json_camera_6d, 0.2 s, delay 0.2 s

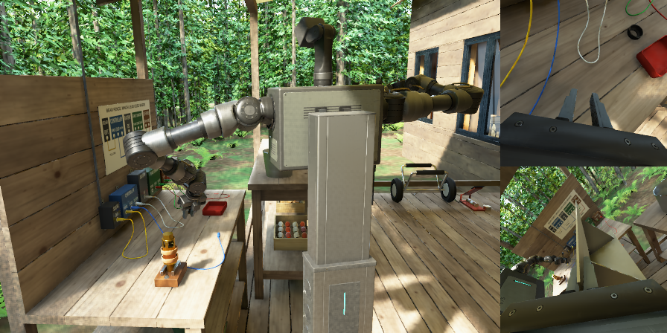R 508 -302 1708, -93 28 23, 31 30 90, 3. L -269 211 1561, -28 72 63, 79 -20 57, 25. Base. Camera 1471, -3 -97 -23
{"right": {"position": [0.508, -0.302, 1.708], "rotation": [-0.184, -0.912, 0.365, 0.309, 0.299, 0.903], "gripper": 0.003}, "left": {"position": [-0.269, 0.211, 1.561], "rotation": [-0.539, -0.664, 0.518, 0.795, -0.198, 0.574], "gripper": 0.025}, "base": [0.000, 0.000, 0.000]}

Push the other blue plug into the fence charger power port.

{"right": {"position": [0.508, -0.303, 1.707], "rotation": [-0.172, -0.916, 0.363, 0.301, 0.302, 0.904], "gripper": 0.000}, "left": {"position": [-0.181, 0.225, 1.517], "rotation": [-0.296, -0.702, 0.648, 0.946, -0.124, 0.299], "gripper": 0.025}, "base": [0.000, 0.000, 0.001]}
